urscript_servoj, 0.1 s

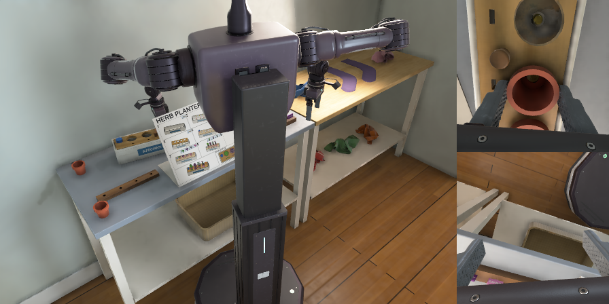R joints 68 101 -92 128 -69 -11 71, 278 -401 197, 0 0 -100, -70 72 0, 110. L joints 75 34 -102 66 -66 -3 39, 546 240 96, 0 0 -100, 99 11 0, 55. Torso joints 871. Base. Camera -915 316 985, 78 -21 -59, -29 -96 -4
servoj([1.1947, 1.7543, -1.5974, 2.2254, -1.2098, -0.1841, 1.2360]) # right
rq_move(0) # right
servoj([1.3061, 0.5907, -1.7866, 1.1571, -1.1488, -0.0579, 0.6856]) # left
rq_move(128) # left
set_torso([0.871])
set_base([0.000, 0.000, 0.0000])

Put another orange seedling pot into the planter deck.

servoj([1.3010, 0.5870, -1.7878, 1.1499, -1.1427, -0.0590, 0.6834]) # left
rq_move(146) # left
set_base([0.000, 0.000, 0.0002])
